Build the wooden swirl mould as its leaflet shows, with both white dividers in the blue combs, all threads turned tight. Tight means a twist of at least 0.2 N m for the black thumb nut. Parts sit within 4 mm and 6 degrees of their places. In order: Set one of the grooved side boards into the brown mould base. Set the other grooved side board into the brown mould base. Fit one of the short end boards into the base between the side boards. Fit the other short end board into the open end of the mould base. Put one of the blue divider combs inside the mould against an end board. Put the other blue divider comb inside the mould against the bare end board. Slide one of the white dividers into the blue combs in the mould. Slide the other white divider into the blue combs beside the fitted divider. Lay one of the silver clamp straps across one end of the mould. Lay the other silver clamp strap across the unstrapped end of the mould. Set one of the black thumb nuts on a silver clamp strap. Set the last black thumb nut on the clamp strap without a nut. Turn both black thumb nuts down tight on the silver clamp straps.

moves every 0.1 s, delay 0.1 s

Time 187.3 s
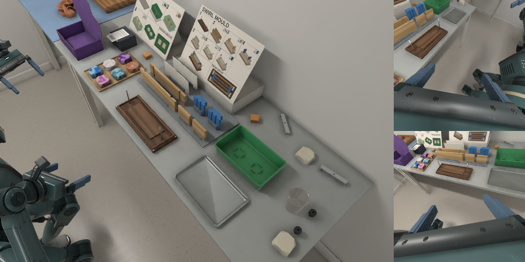C553 R403697357531564571593495464110e405717270 L334702459565564459446501416110e253727483

hold
R500498500 L500498500
R500494500e500494500 L500494500e500494500
R500488500e500487499 L500488500e502489501
R500482500e499481499 L500482500e502484501
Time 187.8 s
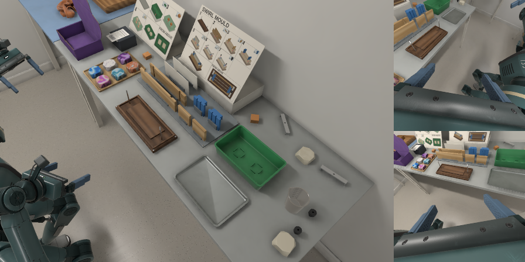C553 R403694357531564571593495464110e405714271 L334699459565564459446501416110e253723483

R500477500e500478501 L500478500e498476499
R500473500e502476504 L500473500e491466495
R500475500e501477503 L500475500e493469496
R500479500e500479501 L500478500e498477499
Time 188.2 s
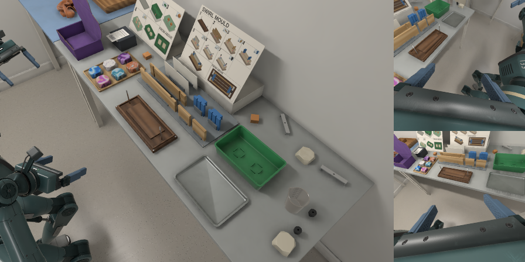C553 R403683357531564571593495464110e405704272 L334688459565564459446501416110e251711482

R500482500e500481499 L500481500e502483501
R500481500e500481499 L500480500e501482501
R500479500e500479500 L500480500e501480500
R500479500e500479500 L500479500e499478500
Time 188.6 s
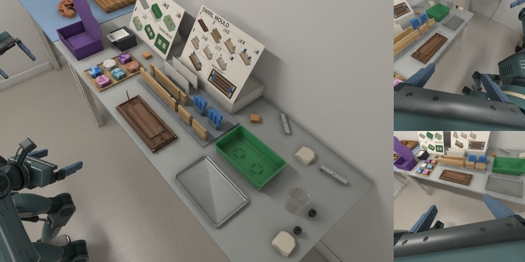C553 R403674357531564571593495464110e405695271 L334679459565564459446501416110e251703482

R500480500e500479500 L500479500e500479500
R500480500e500479499 L500479500e502481501
R500479500e500479499 L501480500e502481501
R500478500e500478500 L501478500e500477500
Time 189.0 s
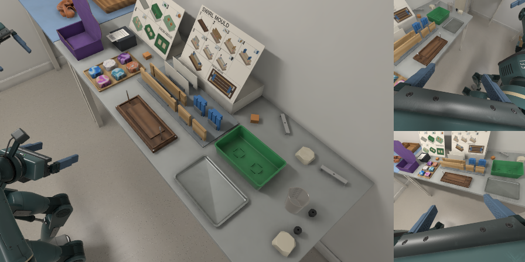C553 R403666357531564571593495464110e405686271 L334670459565564459446501416110e251694482

R500478500e500478500 L500478500e500478500
R500478500e500478500 L500478500e500479500
R500480500e499479498 L500481500e504484502
R500486500e498483496 L500486500e509493505
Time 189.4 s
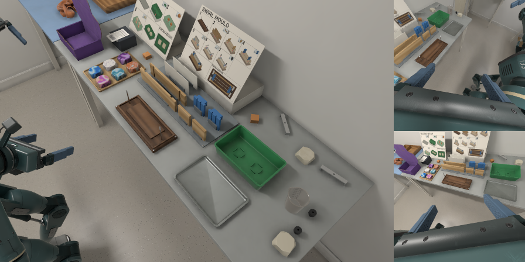C553 R403656357531564571593495464110e405677271 L334661459565564459446501416110e251685482

R500493500e499490497 L500492500e507498504
hold
R500499500
hold
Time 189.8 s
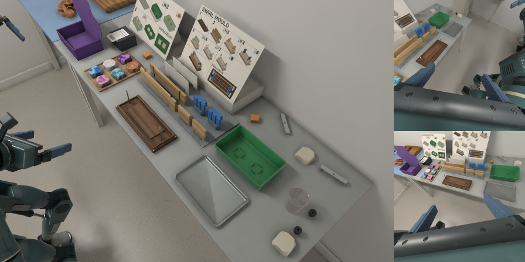C553 R403655357531564571593495464110e405675270 L334659459565564459446501416110e253684484

hold
hold
B502501499
B509504497
B520509493
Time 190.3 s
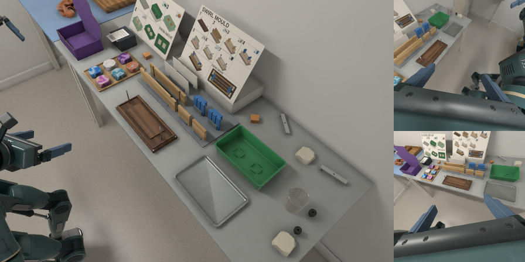C553 R403654357531564571593495464110e405674271 L334659459565564459445501416110e255684485

B531514489
B541518485
B549521482
B555524480
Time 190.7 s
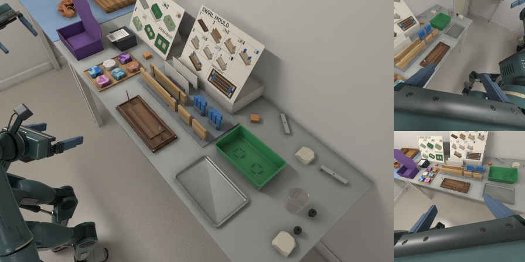C553 R413654366533564569592495460110e413674281 L348659470563564456442501418110e271684501

B559525478
B560526478
B560526478
B557524479
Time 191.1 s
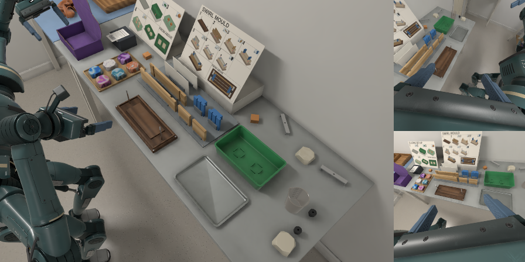C553 R431654380538564567589495454110e425674296 L373659489560564452437501422110e298684524

B551522481
B544519484
B535516487
B526512490
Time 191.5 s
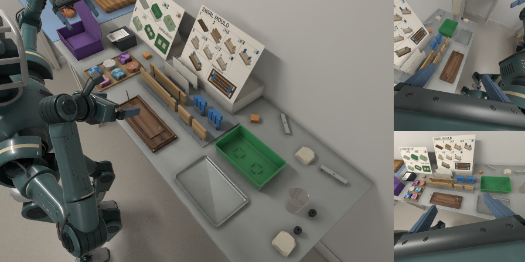C553 R447654391541564565586495450110e435674306 L395659503557564449433501426110e320684541

B515507494
hold
hold
hold
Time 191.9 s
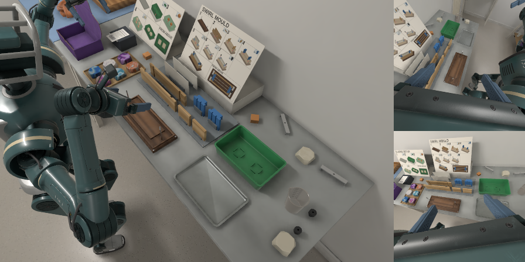C553 R451654394542564564586495448110e437674308 L401659506557564448432501427110e325684544

hold
hold
hold
hold
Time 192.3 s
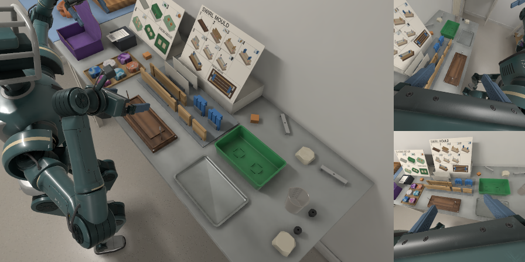C553 R451654394542564564586495448110e437674308 L400659506557564448432501427110e325684544

R504505499499501501488 L503505500501500501460
R510513499499503502500 L507512500502501502460
R519525498498507504500 L513523501503501503460
R527534496497510505500 L519532501504501504460
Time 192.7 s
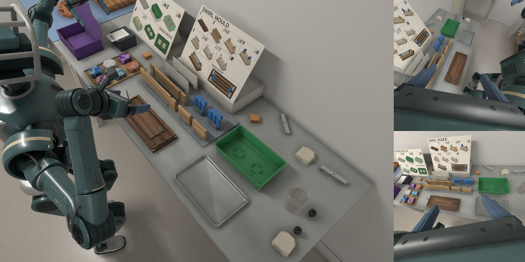C553 R454658394543565562584496446098e437677307 L402663506555566449431501427094e325685544

R532541495496511506500 L523539501505502505460
R533545495496512507500 L524543502506502505460
R533546494496513507500 L525545502506502505462
R533546494496513507500 L526545503506502505500
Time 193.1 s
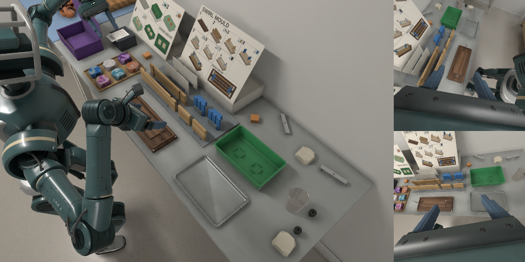C553 R467676392546573551574501432098e435683305 L412680507549573453429502429058e322677543

R532547493495513507500 L526544503506502506500
R532547493495513507500 L526544503506503506500
R531547493495513507500 L527544504506502505500
R530548493495514507500 L527544504506502505500
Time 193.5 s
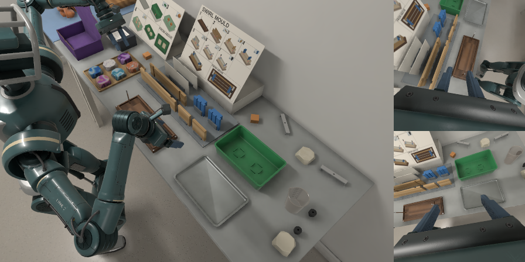C553 R481696389546581537559503419098e437689307 L424699508540582458427501432034e329659540

R528548493496514508500 L526543504506502506500
R528548493496514508500e508510510 L527543505506502506500
R527549493495514508500 L527543505506502505500
R526549494495514508500 L527543505507502505500
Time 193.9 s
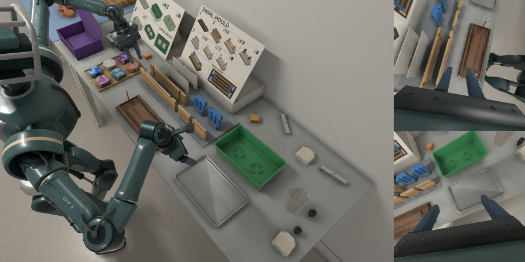C553 R494716386542588522540504409098e441694311 L435718510531588465424500435034e349650538

R524546494495514507500 L527543506507502505500
R521541494496513506500 L527543505506502505500
R515530496497509505500 L521541504504501504500
R509518498498506503500 L514537503503501503500
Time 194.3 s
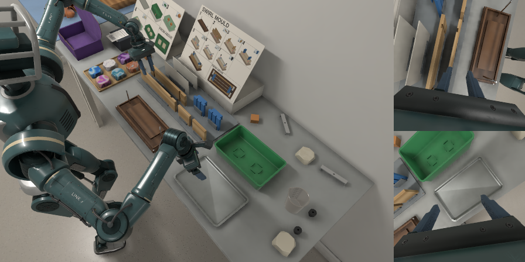C553 R504735383535593509521501402098e445699318 L446737512522593472422500437034e369652535

R504508499 L508527502502501501500
R501502500 L503518501
L500508500
hold
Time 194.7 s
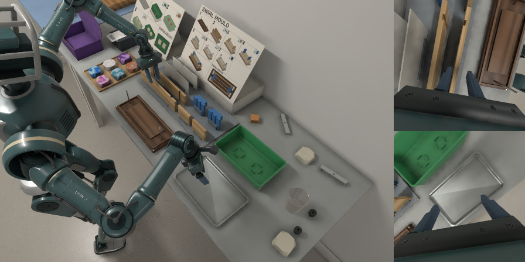C553 R506738383534594506518500402098e445700319 L449748513520594474422500438034e375656534

hold
hold
L503503501500499500500
L505508501
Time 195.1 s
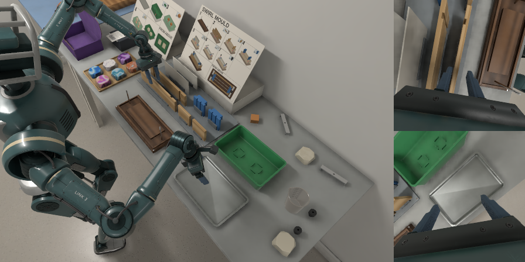C553 R506738383534594506518500402098e445700319 L449748513521594474422500438034e375656534

L506514501500499499500
L505517501
L502515500
L500511500
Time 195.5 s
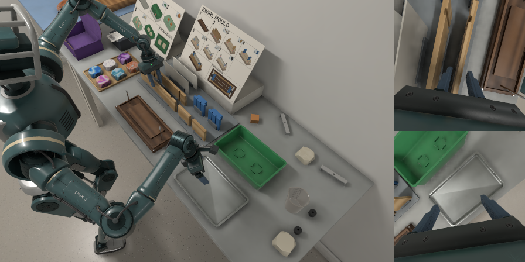C553 R506738383534594506518500402098e445700319 L451755513522594474422500437034e379660534

L500506500
hold
hold
hold
L500500500500500500466
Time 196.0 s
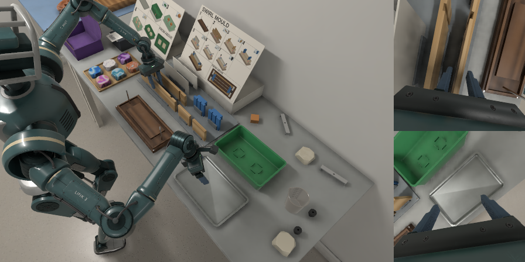C553 R506738383534594506518500402098e445700319 L451756513522594474422501437034e379660534

hold
hold
hold
hold
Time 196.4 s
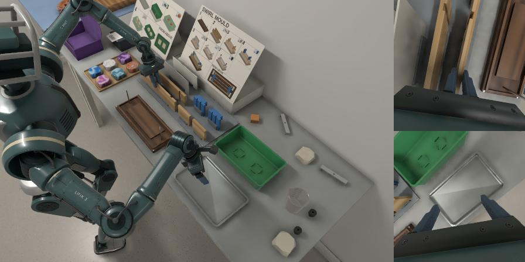C553 R506738383534594506518500402098e445700319 L451756513522594474422501437012e379660534

hold
L500496500
L500490500
L500478499
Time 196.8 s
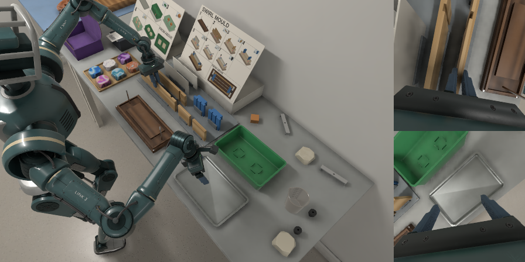C553 R506738383534594506518500402098e445700319 L451755513522594474422501437011e378659534

L498466496
L494462485
L487468468500500501500
L483475456e490480493
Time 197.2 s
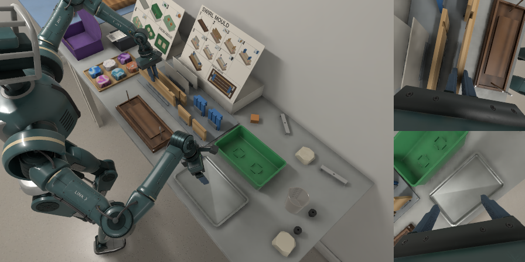C553 R506738383534594506518500402098e445700319 L448741506521594474423500437011e373650532

L482479452e489489498
L481480452500500501500e491495501
L481479452e495496499
L481479452500500501500e499494496
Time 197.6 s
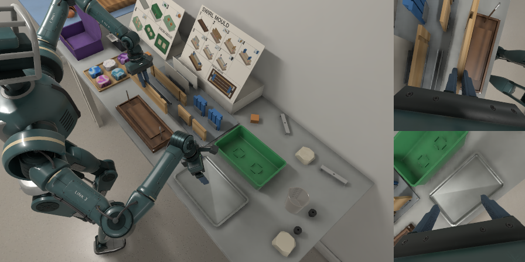C553 R506738383534594506518500402098e445700319 L440732485520595475423500437011e370646531

L481479452e503496495
L481486452501500501500e509497494
L482497453e518501492
L486514462e524510495
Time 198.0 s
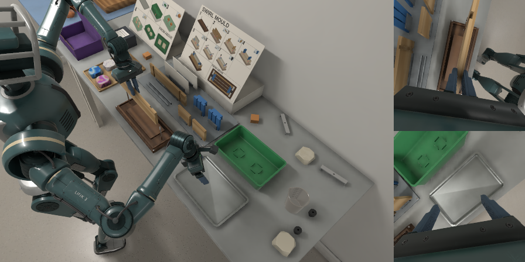C553 R506738383534594506518500402098e445700319 L431726465519596477422500437011e374644528

L492530478e525514496
L496539492e523514495
L499539498e520513495
L500533500e517512496
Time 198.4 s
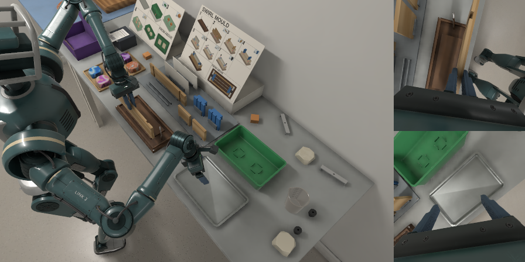C553 R506738383534594506518500402098e445700319 L429741459519595476423499437011e384650526

L500524501e512512499
L500514501e506508501
Le502505501
hold
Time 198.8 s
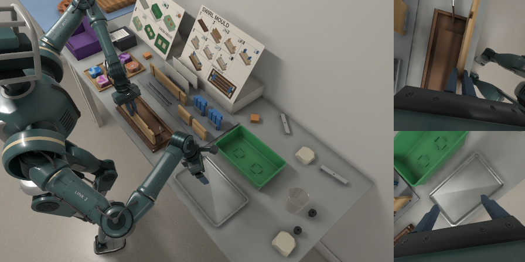C553 R506738383534594506518500402098e445700319 L429749459519595476423499437011e388654525

L500499500
hold
L499501500
L499504501
L499507501501501500500
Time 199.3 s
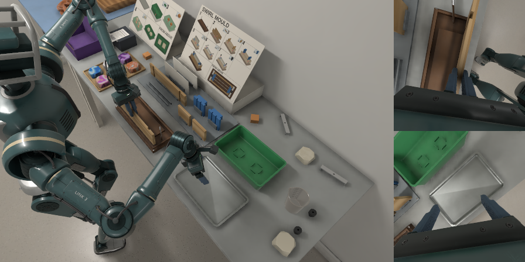C553 R506738383534594506518500402098e445700319 L429749459519595476423500437011e388654525

L500508500e505509500
L501508498500500500500e504511503
L501505498499500499500
L501503499498500498500
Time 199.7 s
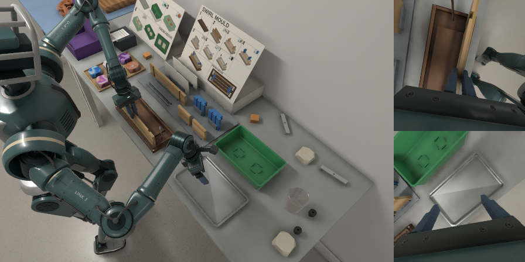C553 R506738383534594506518500402098e445700319 L430753459519595477422500437011e390657526

L499503500497500498500
L499504501
L499504501
hold
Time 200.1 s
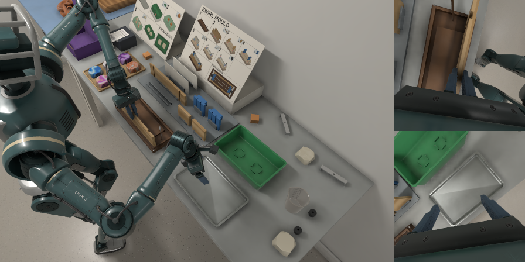C553 R506738383534594506518500402098e445700319 L429754459521594474422500437011e389659527

hold
L500501500
hold
L500501500500500500514
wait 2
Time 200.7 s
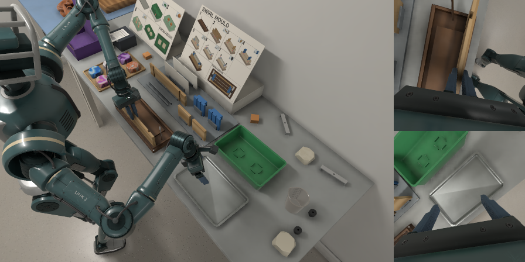C553 R506738383534594506518500402098e445700319 L429754459521594474422500437021e389659527

hold
L500497500
L500491500
L500481500
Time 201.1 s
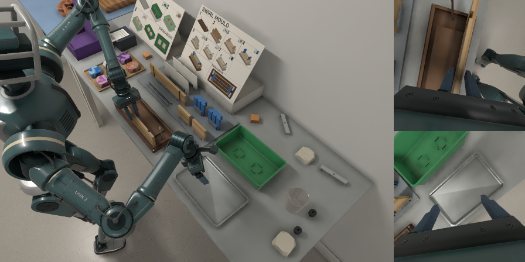C553 R506738383534594506518500402098e445700319 L429754459521594474422500437025e388658528

L500471501
L505468509500500500508
L512474523
L519485536e475509519
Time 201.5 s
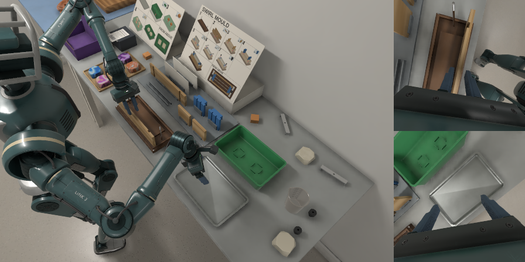C553 R506738383534594506518500402098e445700319 L431742462521594474422500437031e380653530

L523493544499500499500
L524498547e483511513
L524500547e489506507
L525499546e495503503
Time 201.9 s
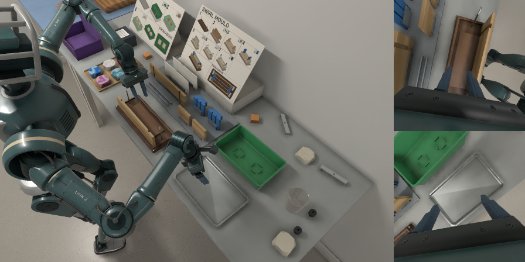C553 R506738383534594506518500402098e445700319 L440739481522594473422500437033e372658537

L525499547500500500500e498503502
L525499547499500499500e501502501
L524500546e504504500
L524499546
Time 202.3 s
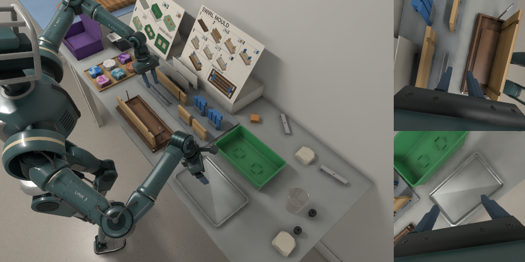C553 R506738383534594506518500402098e445700319 L451738501523593472422500437033e372660537

L524499547e511508498
L522505541500500499500e514507496
L517515531
L510521519
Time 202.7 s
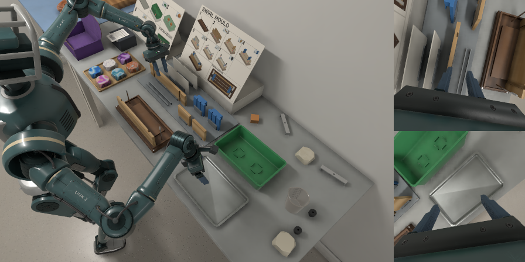C553 R506738383534594506518500402098e445700319 L461739519523593471422500437033e378665536

L504519508
L501512502
hold
L500501500
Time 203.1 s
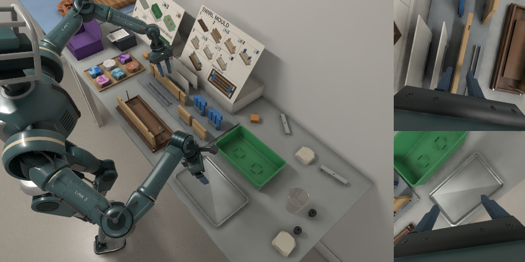C553 R506738383534594506518500402098e445700319 L463746522524593471422500437033e380668536

hold
hold
L500505500e504496497
L500510499e507495495
L501516499e510496493
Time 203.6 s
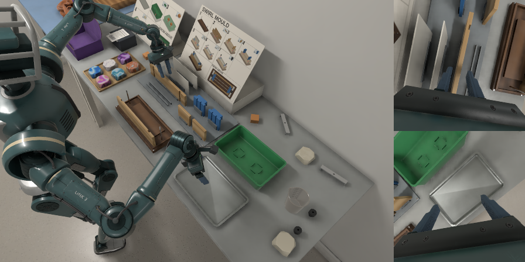C553 R506738383534594506518500402098e445700319 L463748522524593472422500437033e381666535

L500520499e513498492
L500519500e512498492
L500513501e510498493
L500506501e506499496
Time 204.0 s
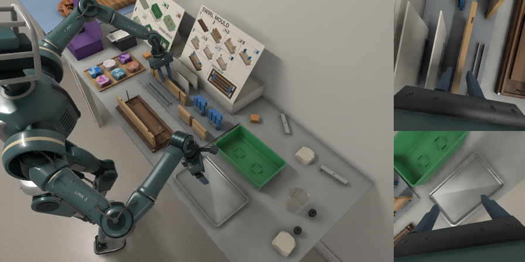C553 R506738383534594506518500402098e445700319 L463755522524593472422500437033e386666532

L500502500
hold
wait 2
L500499500500500500466
hold
